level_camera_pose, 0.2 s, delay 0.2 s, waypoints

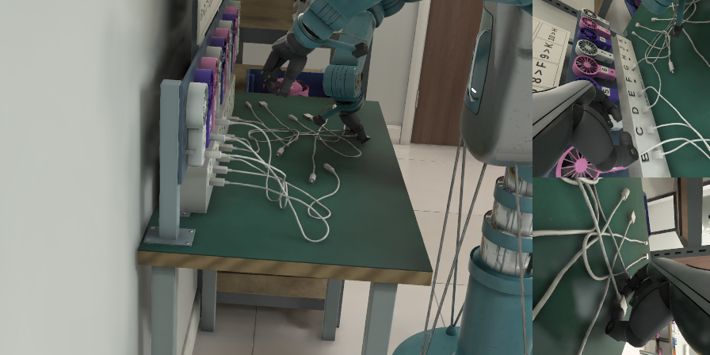R 263 605 1697, 54 84 9, -17 0 99, 7, tips 17 32 106, 18 64 107, 7 43 74. L 34 414 1385, -37 92 -15, 37 0 -93, 11, tips 17 -28 106, 18 -65 108, 6 -44 74. Base. Camera 605, 2 39 92, 100 -6 0
R566651674554584509483500599007t500500500i500500500m500500500 L508603596463592485537500407011t500500500i500500500m500500500 B500500500

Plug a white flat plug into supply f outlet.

R566652674553584509484500599000t501507497i501492497m500500499 Lm500500499 B500499500
